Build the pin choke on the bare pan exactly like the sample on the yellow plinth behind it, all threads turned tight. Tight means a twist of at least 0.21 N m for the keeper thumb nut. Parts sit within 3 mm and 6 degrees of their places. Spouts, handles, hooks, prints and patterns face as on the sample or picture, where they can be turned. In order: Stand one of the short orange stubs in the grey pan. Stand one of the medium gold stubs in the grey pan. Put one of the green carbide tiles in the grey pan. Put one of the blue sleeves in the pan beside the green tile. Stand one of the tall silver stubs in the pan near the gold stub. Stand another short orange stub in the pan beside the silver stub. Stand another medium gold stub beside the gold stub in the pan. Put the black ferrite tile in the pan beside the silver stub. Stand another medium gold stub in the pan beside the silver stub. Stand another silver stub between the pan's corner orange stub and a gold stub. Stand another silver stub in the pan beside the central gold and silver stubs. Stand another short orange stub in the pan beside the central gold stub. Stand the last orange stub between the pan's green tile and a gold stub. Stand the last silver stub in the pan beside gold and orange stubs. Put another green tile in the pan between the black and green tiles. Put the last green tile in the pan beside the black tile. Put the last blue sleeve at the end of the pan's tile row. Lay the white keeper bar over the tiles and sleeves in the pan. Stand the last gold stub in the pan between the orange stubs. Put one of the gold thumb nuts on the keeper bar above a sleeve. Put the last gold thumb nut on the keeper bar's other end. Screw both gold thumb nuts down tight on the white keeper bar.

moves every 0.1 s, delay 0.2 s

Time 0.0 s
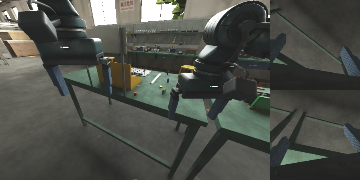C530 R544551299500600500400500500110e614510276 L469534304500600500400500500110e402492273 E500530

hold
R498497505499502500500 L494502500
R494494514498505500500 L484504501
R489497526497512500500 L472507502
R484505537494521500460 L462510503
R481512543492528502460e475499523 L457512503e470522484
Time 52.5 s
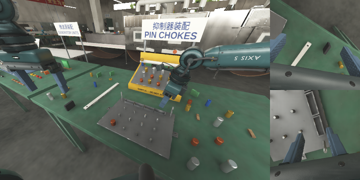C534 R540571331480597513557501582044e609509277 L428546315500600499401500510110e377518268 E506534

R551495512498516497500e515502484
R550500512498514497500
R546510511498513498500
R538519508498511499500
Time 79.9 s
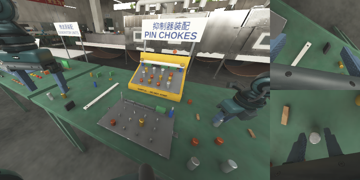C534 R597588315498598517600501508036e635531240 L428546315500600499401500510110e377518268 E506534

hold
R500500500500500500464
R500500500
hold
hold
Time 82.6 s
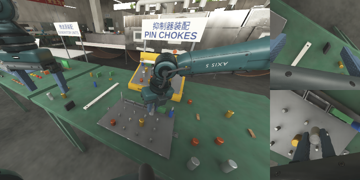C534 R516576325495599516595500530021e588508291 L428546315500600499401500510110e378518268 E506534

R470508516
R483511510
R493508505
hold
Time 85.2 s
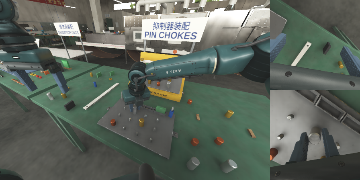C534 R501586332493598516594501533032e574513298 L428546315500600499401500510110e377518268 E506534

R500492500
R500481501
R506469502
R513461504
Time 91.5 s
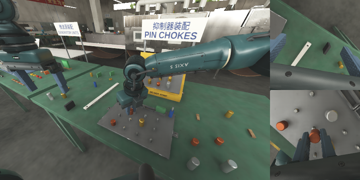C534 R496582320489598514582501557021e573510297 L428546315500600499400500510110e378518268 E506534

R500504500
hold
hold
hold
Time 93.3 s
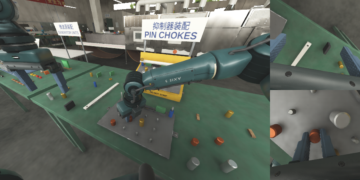C534 R496590320489598514582501557021e572514299 L428546315500600499401500510110e377518268 E506534

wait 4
R500500500500500500511
hold
hold
hold
R500495500
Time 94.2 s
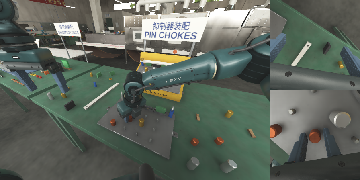C534 R496590320489598514582501557032e572514299 L428546315500600499401500510110e377518268 E506534

R500484500
R503472500500501500500
R509461501500502499500
R519458502499504499500
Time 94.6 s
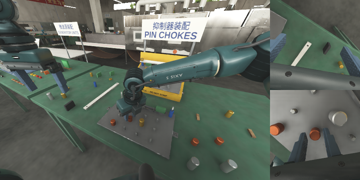C534 R496583320489598514583501556032e574511297 L428546315500600499401500510110e377518268 E506534

R534467502498505499500
R546479503498505499512
R552492503498506499500
R554500503498506499500
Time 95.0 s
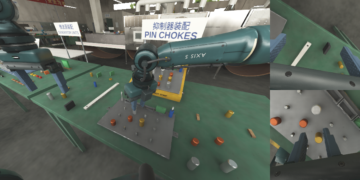C534 R510569321492599513586501551035e586506291 L428546315500600499401500510110e377518268 E506534

R555504503498506498500e539505479
R554504503497507498500
R554504504497507498500
R554504504498507499500
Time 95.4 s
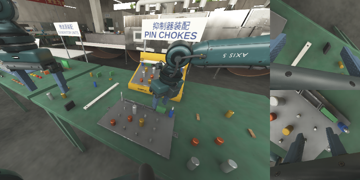C534 R534569323494599511591500542044e604509282 L428546315500600499401500510110e377518268 E506534

R554504503498507499500
R554504503498507498500
R554505503497507498500e523510476
R554504503497507499500e520509476
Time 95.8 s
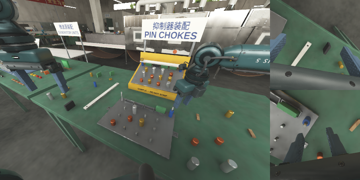C534 R559571324497600508595500532044e618515271 L428546315500600499401500510110e377518268 E506534

R553503504498507499500
R554504504498507499500
R554505503498507499500
R553505503498507498500
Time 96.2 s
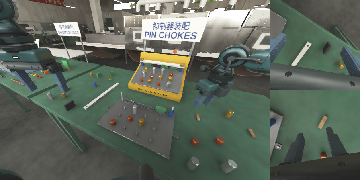C534 R583573326498600504598501522044e626520261 L428546315500600499401500510110e377518268 E506534

R553504503498506499500
R553504504498505499500e506505489
R551507504498505499500e504504492
R543509503499504499500e503505495
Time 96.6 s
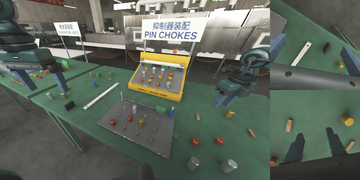C534 R607575327499600501599500512044e630525255 L428546315500600499401500510110e377518268 E506534

R530514501499503499500
R516513501
R506507501
hold
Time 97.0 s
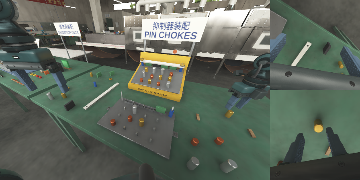C534 R620580328500600500600500508044e631527254 L428546315500600499401500510110e377518268 E506534

hold
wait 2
R501511500500500501492
R501522500
R501523500500500501500
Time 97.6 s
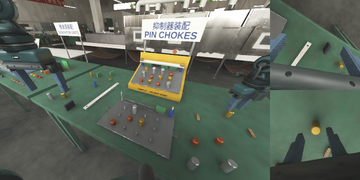C534 R621581328500600500600500508044e631528254 L428546315500600499401500510110e378518268 E506534

R500516500
R500509499
hold
hold
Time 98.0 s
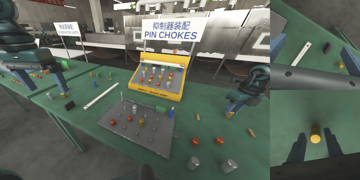C534 R621589328499600500600501508036e632530254 L428546315500600499401500510110e377518268 E506534

R500500500501500500464
hold
hold
R500499501
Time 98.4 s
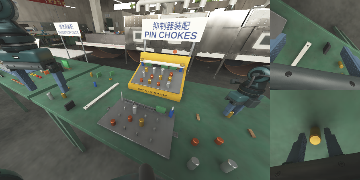C534 R621590328499600501600501508031e632530253 L428546315500600499401500510110e378518268 E506534

hold
hold
hold
hold
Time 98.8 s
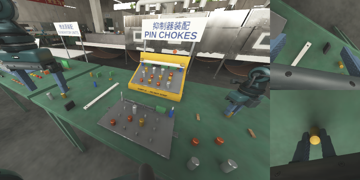C534 R621590328499600501600501508021e632530253 L428546315500600499401500510110e377518268 E506534

R494491499
R486482497500499500500
R470481494500498500500
R456487491499497500500
R449491489499496500500e496490505
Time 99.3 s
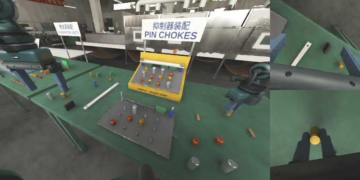C534 R612584326499600501600501510021e632529253 L428546315500600499401500510110e377518268 E506534

R448495489500496501500e495489507
R447496488500496501500
R447497488500496500500
R447497489500495500500
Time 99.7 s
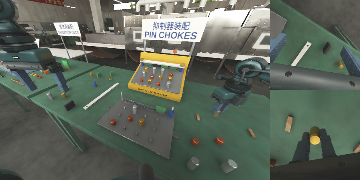C534 R589581321499600500599500516021e629525256 L428546315500600499401500510110e377518268 E506534

R446497489500495501500
R447497489500496501500e483487523
R447496489500495500500e479483525
R448496489500495500500e476484526
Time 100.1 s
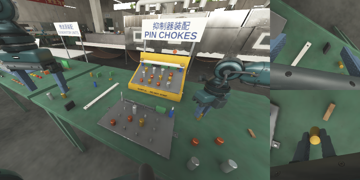C534 R568580317499600501598500522021e623520266 L428546315500600499401500510110e377518268 E506534

R448497489500496501500e473486526
R448497489499496501500e469487527
R448497489500496500500e466487527
R449499490500496500500e463489526
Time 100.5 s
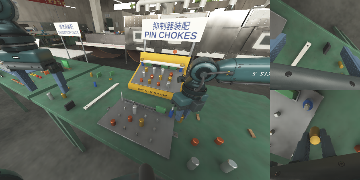C534 R542579311500600500595500530021e611513278 L428546315500600499401500510110e377518268 E506534

R453502490500497501500e464492523
R466507493500498501500
R481511496
R492508499
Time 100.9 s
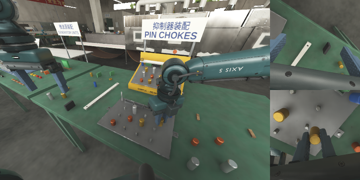C534 R525580307500600500594500534021e596510288 L428546315500600499401500510110e378518268 E506534

hold
hold
hold
R501501500
R501503500
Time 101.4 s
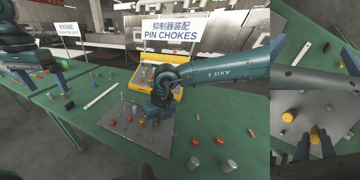C534 R523582307499600500594501534021e594510289 L428546315500600499401500510110e377518268 E506534

R501504500
R501505501
R501505500
R500505500
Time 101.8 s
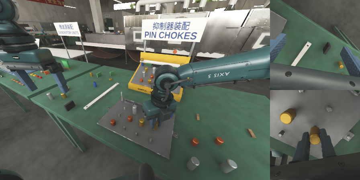C534 R523584307499600500594501534021e594511290 L428546315500600499401500510110e377518268 E506534

R500506500
R500506500
R500505500
R500505500
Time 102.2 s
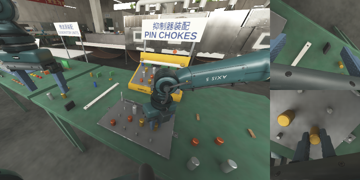C534 R523587307499600500594501534021e594512290 L428546315500600499401500510110e377518268 E506534

R500504500
hold
hold
R500501500500500500511
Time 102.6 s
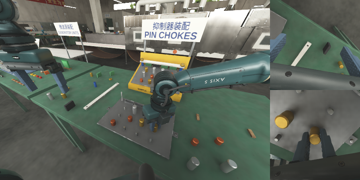C534 R523588307499600500594501534021e594513291 L428546315500600499401500510110e377518268 E506534

hold
hold
hold
R500497500
R500488500
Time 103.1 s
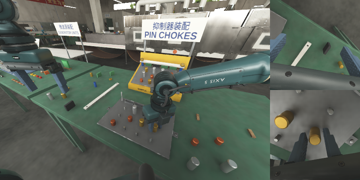C534 R523589307499600500594501534032e594513291 L428546315500600499401500510110e377518268 E506534

R503478500
R512470499500503500500
R523467497500506500500
R534470495500510500500
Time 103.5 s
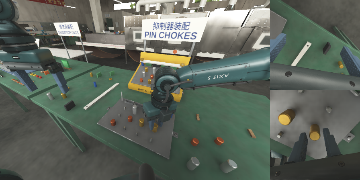C534 R524582307499600500594501533032e597510287 L428546315500600499401500510110e377518268 E506534

R541475494499512500518e533494467
R545477493499514499500
R545479494500515499500
R545480494500515499500
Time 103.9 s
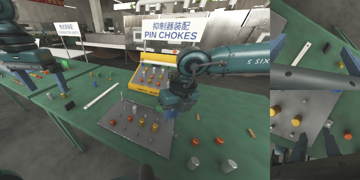C534 R543567305499600500599501515044e611507273 L428546315500600499401500510110e377518268 E506534

R545480494499516500500
R545480494499516500500
R545480494500516499500
R545480494500515499500e517509469
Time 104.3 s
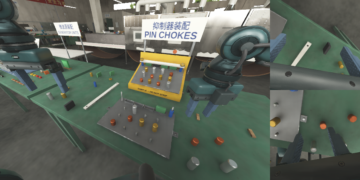C534 R562558302499600500600501491050e624512258 L428545315500600499401500510110e377518268 E506534

R545480494499514499500
R544481495499513499500
R539484496500511499500
R531488496500508499500
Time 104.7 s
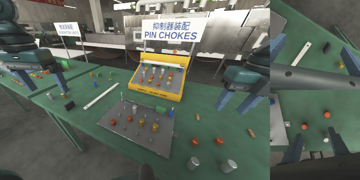C534 R582550299499600500595501470050e630517245 L428546315500600499401500510110e377518268 E506534

R521492497500506499500
R510496499
R503499500
hold
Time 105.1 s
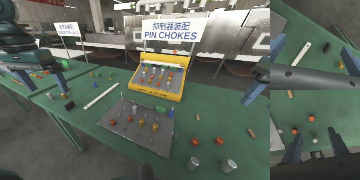C534 R592546297499600500592501461050e632521241 L428546315500600499401500510110e377518268 E506534

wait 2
L500500501
L501501503502500499500
L502502507503499498500
L502502510505499497500
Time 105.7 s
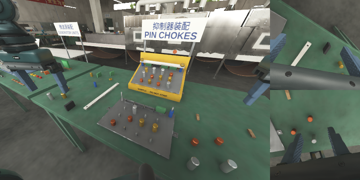C534 R592546297500600500592500461050e632520241 L428546315501600500401501510110e377518268 E506534

L502503514507499496500
L503503517508498495500
L503502521510498495500
L503502524512498494500e497504495
